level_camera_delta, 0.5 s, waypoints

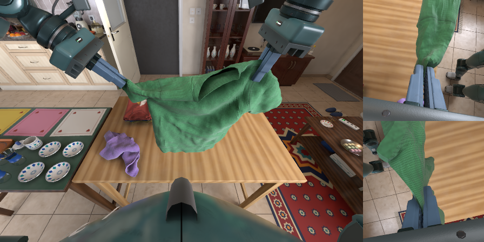R 190 156 319, -17 98 9, -1 -9 100, 3. L -160 173 320, 65 76 7, 0 9 -100, 4. Base. Head 0 45. Camera 1430, 0 71 71, 100 0 0

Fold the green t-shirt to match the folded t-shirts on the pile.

R501500500500500500498 L501500500500500500496 B501431501
